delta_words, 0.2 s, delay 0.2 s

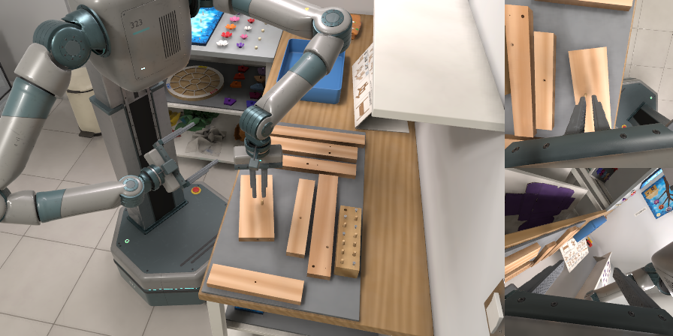R -160 868 969, 69 0 73, -51 -71 48, 120. L 10 942 841, 2 100 -1, -100 2 -4, 15. Base. Camera 1818, -1 71 71, 100 1 0

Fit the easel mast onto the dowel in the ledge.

R left 1 up 1 away 2 tipaway 0 L right 48 up 7 away 79 tipnear 1 ccw 19 tipleft 2 B500500500
